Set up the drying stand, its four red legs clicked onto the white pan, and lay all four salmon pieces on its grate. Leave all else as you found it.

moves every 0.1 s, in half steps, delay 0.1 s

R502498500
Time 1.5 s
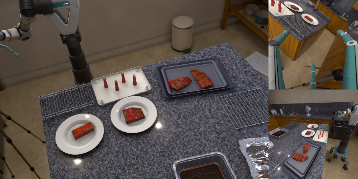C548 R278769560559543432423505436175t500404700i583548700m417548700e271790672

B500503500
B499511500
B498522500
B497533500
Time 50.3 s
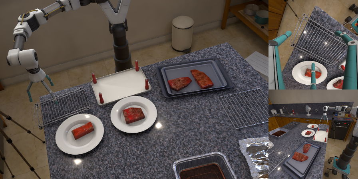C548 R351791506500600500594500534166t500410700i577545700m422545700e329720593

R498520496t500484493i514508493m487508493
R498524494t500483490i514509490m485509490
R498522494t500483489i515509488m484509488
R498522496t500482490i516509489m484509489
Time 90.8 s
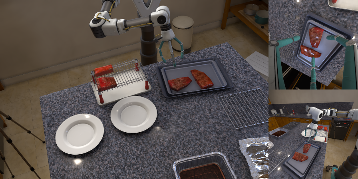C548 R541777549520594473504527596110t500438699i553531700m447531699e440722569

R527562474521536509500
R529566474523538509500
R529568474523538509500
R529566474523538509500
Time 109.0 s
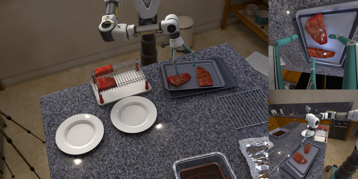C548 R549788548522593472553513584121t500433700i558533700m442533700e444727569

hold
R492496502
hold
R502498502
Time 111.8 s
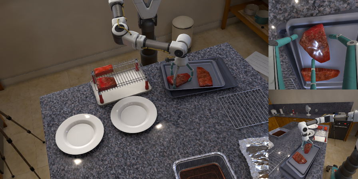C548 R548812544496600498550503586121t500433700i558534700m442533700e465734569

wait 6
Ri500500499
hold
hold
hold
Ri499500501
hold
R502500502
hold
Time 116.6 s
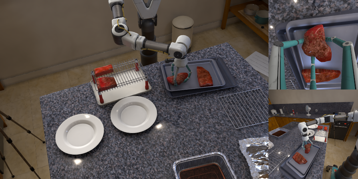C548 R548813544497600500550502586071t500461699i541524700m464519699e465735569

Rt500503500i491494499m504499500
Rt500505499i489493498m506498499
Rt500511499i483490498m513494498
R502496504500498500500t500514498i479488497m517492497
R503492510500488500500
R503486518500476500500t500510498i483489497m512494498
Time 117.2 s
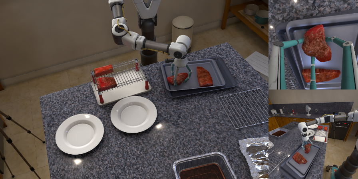C548 R548813544497600500550502586071t500462700i540524700m464519699e465735569

R501482524500468502500t500507499i486491498m508497499
R502482528500464502500t500505499i488493498m506499499
R501482526500468500500t500503500i490493499m504500500
R499484520500474500500t500503500i491494499m504500500
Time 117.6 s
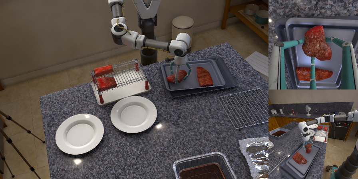C548 R548811547496600499532502595069t500462699i540524700m465518699e464734569

R495486516500482500500t500504500i491494499m504500500
R491488513500486502500
R487490511500488502500t500510498i485491497m511495498
R484490509500490502500t500514497i480488496m516492497
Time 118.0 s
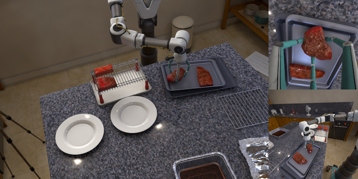C548 R547809550496600499521502598075t500459700i541524700m462521700e462733569

R482490509500490500500t500515497i480487496m517491496
R484490507500492500500t500511499i484489498m513494498
R482488505500494500500t500507499i489492498m507498499
R484488505t500505500i491493499m504499500
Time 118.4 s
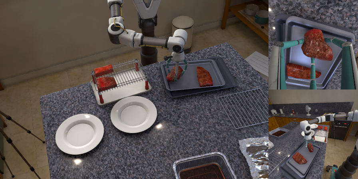C548 R544808550497600499515502599063t500463699i536523700m469516698e459732568

R484488503t500505500i492493499m503500500
R482488503t500505500i494493499m503500500
R482486501t500505499i494493499m503500500
R484482501i495494499
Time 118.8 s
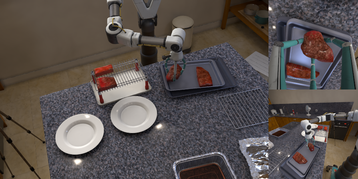C548 R542806550497600498514502599070t500460700i537524700m464519699e456731568

R488478503t500506499m504499499
R490476503t500508499i493493499m507497499
R494474502t500512498i488489498m512494498
R496472502t500516497i483487496m517491497
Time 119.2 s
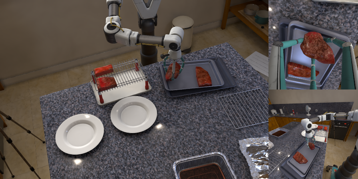C548 R540804550497600499514502599073t500458700i537525700m463521699e454730568

hold
Rt500511498i488490497m506497499
R500492504t500508500i492490499m499501501
Rt500506500i494490499m497503501
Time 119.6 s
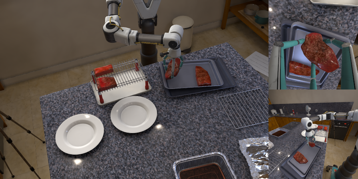C548 R539801550497600499514502599058t500463699i533525700m476513697e454729568

Rt500506500i495491499m497502501
Rt500506499i495491499m498502501
Rt500505499m498502501
R502498504i495492499
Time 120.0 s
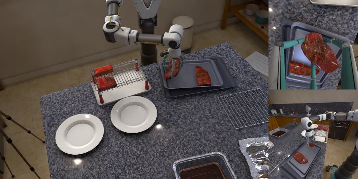C548 R539801550497600499515502599066t500461700i535526700m469517699e454729568

R504504504500500502500t500505499i496492499
R508510508500500504500t500501500i502495499m498502500
R512516507500500506500t500506499i495491498m507497499
R515520509500498506500t500512498i487487497m514493497
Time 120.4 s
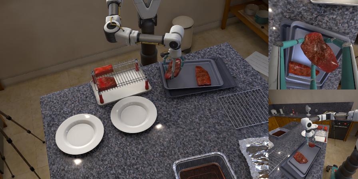C548 R540803551495600499515502599070t500458700i538527700m468518699e456729568

R512522507t500518496i479484495m520489495
R510520507500500504500m515492496
R508520506t500513498i484487497m509496499
R506520506t500509499i489489498m502500501
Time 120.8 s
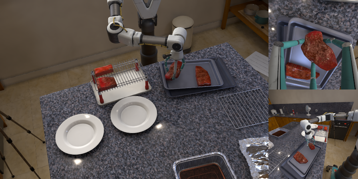C548 R542806551493600499514502599053t500464698i534524699m481511696e459730568

R506522506t500506500i492491499m499501502
R504520506i492491499m500501501
R502514504t500511498i486487497m507497498
Rt500516497i480484496m514493496
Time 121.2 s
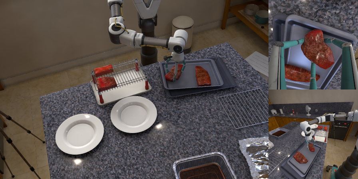C548 R543810552492600499514502599060t500462699i535525700m475513699e461732569

R498500502t500516497
R496498502m512494497
R494498500t500514498i481485496m510495498
Rt500514497i481485495m510496498
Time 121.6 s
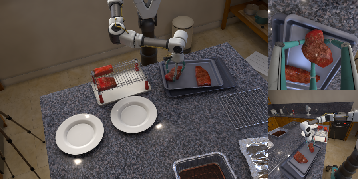C548 R542811552492600499514502599047t500468698i531523700m483508696e460733569

Rt500514497
R496496502t500514497i481484495m509497498
R496496502t500513498m509497498
R494496502i481484495
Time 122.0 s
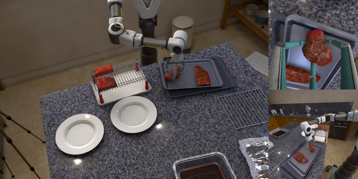C548 R542811552492600499514502599042t500471698i530522700m485507696e460733569

Rt500512498i481484495m509497498
R496496500t500512498i481484495
Rt500512498i481484495
Rt500512497m509497498
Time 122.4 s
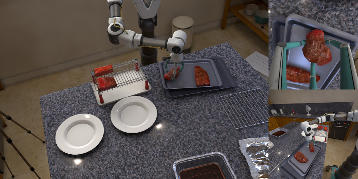C548 R541811552492600499514502599038t500474698i528521700m487506695e459733569

Rt500512497i481484494
Rt500513497i482483494m506498499
hold
Rt500512498i483483495m504499500
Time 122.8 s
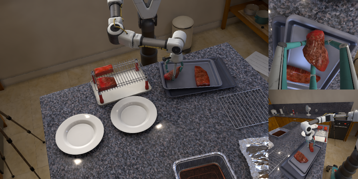C548 R541811551492600499514502599028t500476698i524521699m494502694e459733569

Rt500512498i483483495
Rt500512498m503499500
Rt500513497i483484494m504499499
Rt500513497i483484494
Rt500511498i486485495m501501500
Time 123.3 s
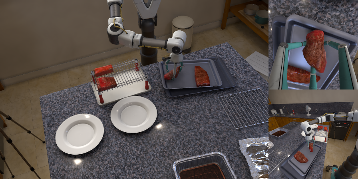C548 R541811551493600499514502599019t500480698i520519699m498500694e459733569

Rt500507499i490487497m497503502
R500494504500498500500t500504500i494489498m493505504
R501488510500490500500t500503500i495490499m493505504
R499480514498480500500i495490498m494504503
R499474520498472500500t500505499i495490498m496503501
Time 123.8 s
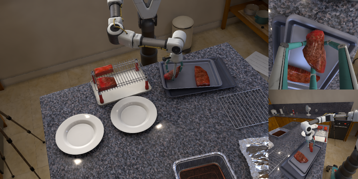C548 R541810552493600499511502599030t500476700i523521701m491504698e458732568

R499472522500466500500t500505499
R497476524500462500500i494489498m498502501
R493480524500460500500
R491484525500458502500t500510498i490487497m502499500
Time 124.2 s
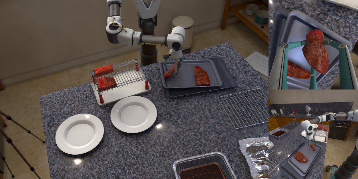C548 R540807555493600497493502600036t500474700i525522701m488506698e457730568

R491484525500456502500i489486496m504498498
R491484525500456502500m503499499
R491486525500456500500t500508498i492488497m500501500
R487488523500456498500i493489497m498502500
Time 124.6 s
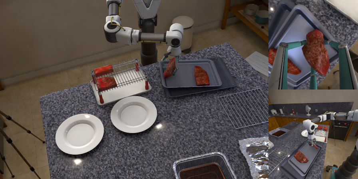C548 R538805559494600495464502593033t500474700i524521701m490505698e454728568

R485490521500456496500t500507499i494489498m497502501
R483490519500456494500
R483492519500456494500t500510498i491487497m502498500
R483492519498456492500m503498499
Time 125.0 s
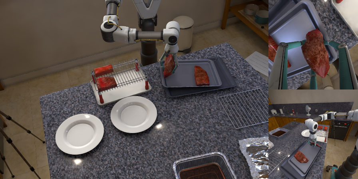C548 R536804562498600494443504582036t500472701i524521701m488507699e449728568

R483494519498456492500i492488497m502499499
R483494517498456492500t500509498i494489497m499501500
R481494515498456492500
R481494513498458492500t500508498i495490498m498501501
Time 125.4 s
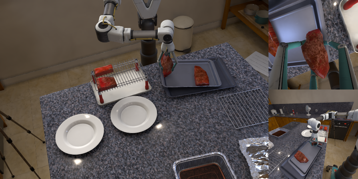C548 R533803564505600493421508561034t500473701i523520701m489506698e440728569

R479494511496458492500i496490498m498501501
R479494511494456492500
R478494509494456492500t500508498
R480494509496460494500i496490498
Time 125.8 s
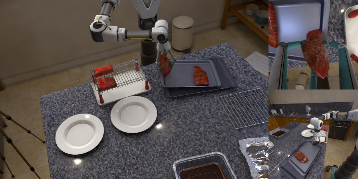C548 R530803566512599493409514538036t500473701i523521701m487507699e431728571

R482494509496464494500t500509498i494489497m501500499
R486494507496470494500t500512497i491488496m504498498
R490494507496478496500t500513497i489486496m506497498e474496509
R496494504498488498500t500514497i488486496m506496498e484494505
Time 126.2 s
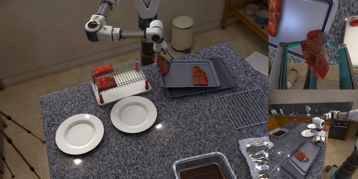C548 R527803567517598494403518518032t500474700i522520700m490506698e426729573

Rt500513497
Rt500510498i492487497m500500501
Rt500508498i495488497m497502501
Rt500507499i496489498m496503502
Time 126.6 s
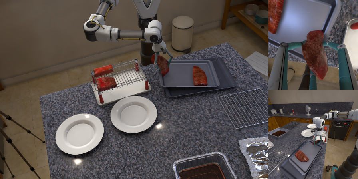C548 R527803567518598494403519514026t500476700i520520700m494503697e425728573

Rt500506499i497490498m496503501
R504500504500492500500t500506499i497490499m497502501
R508504506500486500500i497490498
R508506506498484500500t500506498m498501500
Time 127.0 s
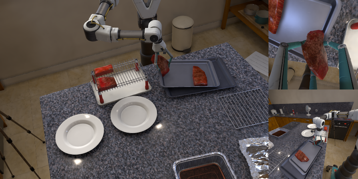C548 R527803567518598494403519514033t500475701i522521701m489507698e426728573

R510506505498486500500i497489498
R506506506
R504506504500494500500t500508498i495487498m501499500
R502506504t500513497i489484496m507496498
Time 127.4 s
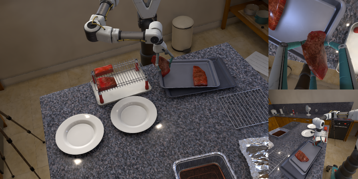C548 R528805568518598496402518506036t500474700i522523701m487507698e427729573

R500506504t500516496i485482495m511494497
R498506504i486482495m509495497
R496506504t500510498i491485497m502499500
R496504504t500507498i494487498m496502501
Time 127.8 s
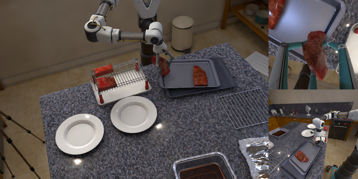C548 R528806567518598496402518504021t500479699i518519699m496502696e426729573

Rt500505499i497489499m494503502
Ri498491500m495503502
Rt500506499i499491500m496503501
Rt500506499
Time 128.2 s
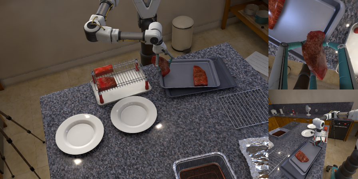C548 R527806568518598496402518504027t500476700i518519699m491505698e426729573

Ri499491500m498502501
Rt500506499i499492500
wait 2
Ri499492499
Rm499500500
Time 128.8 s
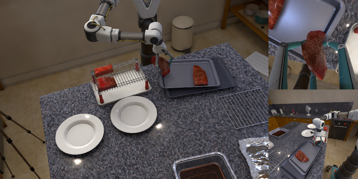C548 R527806568518598496402518504033t500474701i520519699m487507699e426729573

hold
Ri499492500
hold
hold
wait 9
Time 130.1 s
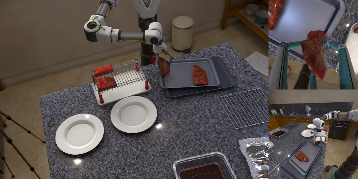C548 R527806568518598496402518504034t500474701i521520700m486507699e426729573

hold
hold
hold
hold
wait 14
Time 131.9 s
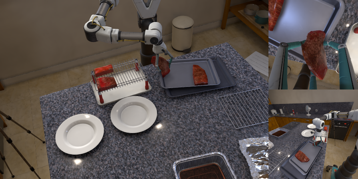C548 R527806568518598496402518504034t500474701i521520700m486507699e426729573

hold
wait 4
R500504502500514500500
R502506500500528500500
R504506498500540498500
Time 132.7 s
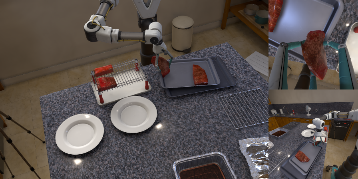C548 R527806567518598495402518508034t500474701i521519700m486507699e426729573

R506504496500542498500
R506504496500544500500
R506502496500544500500
R504504494500544500500
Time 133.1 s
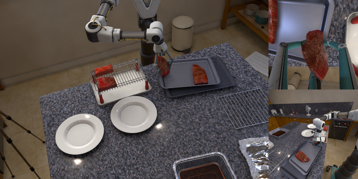C548 R528806566516598490407519532035t500474701i523520700m486507699e428730573

R504502494500544500500
R502502494502544500500i495491499m501500500
R502502494500544500500t500508498i493491498m502499499
R502504494500544498500t500509498i491490498m503499499
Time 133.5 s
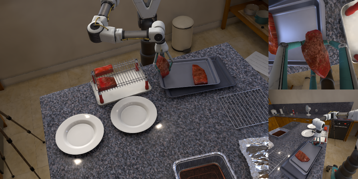C548 R529806565513598486419519555036t500474701i525519700m487507699e431731572

R502504492500544500500t500510498i490490498e508502498
R500502492500546500500t500511497i489489497m504498499e510502497
R500500492500546500500i490490497m502499499e510502497
R500496494500544500500t500508498i491490497m501500500e510502497
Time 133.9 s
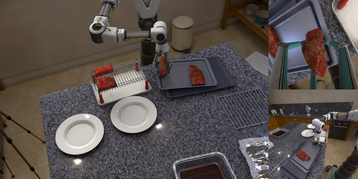C548 R529807563509598484436519574031t500476700i524519701m490506698e433731571

R500496494500544500500t500506499i492491498m498501501
R500498494500544500500i493491498m497501501
R498498494498544500500t500506499i494491498m497501501
R498498494498544500500t500506499
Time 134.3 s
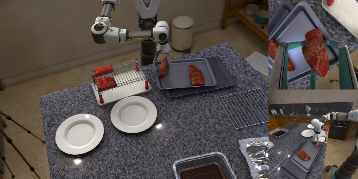C548 R529807561505598482458519589033t500475700i525519701m489506698e436732571

R496496494500540502500m499501500
R498498496500528502500i493491498m499501500
R498498500
R498498502500506500500
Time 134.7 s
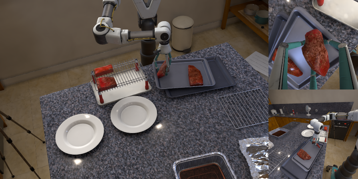C548 R528807560501598481477519595035t500475701i526520701m487507699e438733570

Rt500506499i493491498
hold
hold
hold
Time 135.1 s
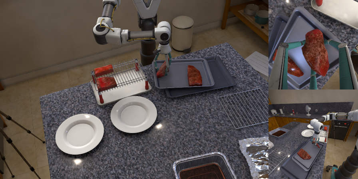C548 R528807560501598481478519596036t500474701i526520701m487507699e438733571

R506496500500508506500
R510496497501516514500t500511497i488488496m504498498
R516494493503524520500t500515495i482485494m510494496
R520494493503528522500t500520494i476481492m515491494
R522494493503532524500
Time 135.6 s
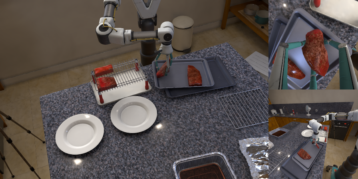C548 R529807559492598483486516598026t500478699i523519701m493504696e448732569

R522494493503532524500e582480493
R522494493501532524500t500513497i483483493m503499500e584468495
R524494493501530524500t500510497i486484494m499501501e584458497
R524496493497528526500t500507499i490485496m496503503e586456501
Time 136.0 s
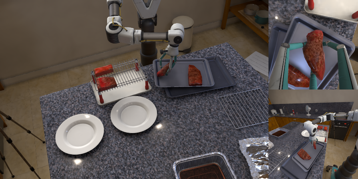C548 R530807557477596488502513599016t500484698i517518700m502498693e459730568

R526498493493528526500t500505499i492487497m494504503e595460507
R528498494491528527500t500504499i494488497m493504503e595462513
R530498494491528527500t500504499i495488497m494503502e599470520
R528500496491526525500i495489498m495503502e593476523
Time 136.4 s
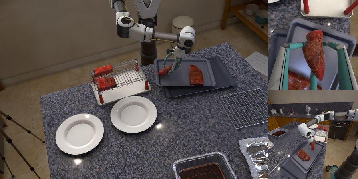C548 R534807556458590491518518597021t500481699i519519701m496503696e480721570

R526500495491524523500t500507499i492487497m499501501e592482527
R520500497491518519500t500512497i487484495m505497498e569490524
R514496497493512514500i485483494m507496497e551490521
R508498502t500511497i487484495m504498498e529498512
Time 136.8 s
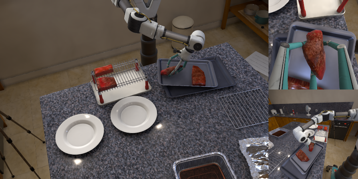C548 R537807555447584494528525593024t500480700i520520701m494503697e491719573

R504496502498504504500t500507498i491487496m498501501e514498507
Rt500506499i494488497m495503502e508500504
Rt500505499i495489497m495503502
Rt500505499i495489498m496502502
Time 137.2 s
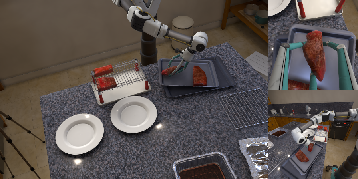C548 R537807554444582494530527591021t500481699i519519701m496502697e495718575

Rt500505499i495489498m497502502
R502496504t500507498i493487497m499500500
Rt500508498i491486496m501499499
R502498504i492487497
Rt500509498i490486496m502499499
Rt500511497i488485495m504498499
